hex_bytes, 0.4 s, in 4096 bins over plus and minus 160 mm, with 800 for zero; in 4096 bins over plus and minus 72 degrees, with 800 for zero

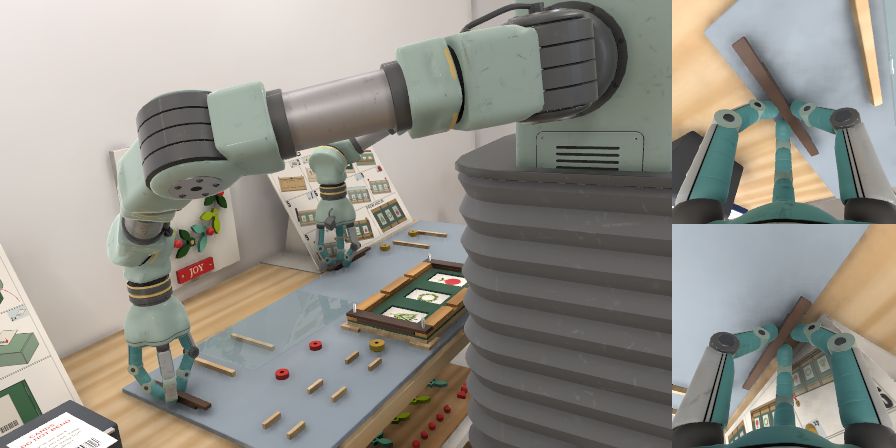R -35 467 1288, 0 100 1, -80 -1 60, 17, tips 0 -16 147, 14 9 147, -14 9 147. L -293 467 787, 0 100 -1, 60 1 80, 15, tips 0 17 146, 12 -8 146, -12 -8 146. Base. Camera 492, -3 28 96, 100 9 0

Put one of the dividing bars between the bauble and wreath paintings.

7FA7F76EF800800800FFF80083A7F97DC7E37F68257E47F68017F6735800800800FFF8007DF8027FE8118097F180B80B800800800
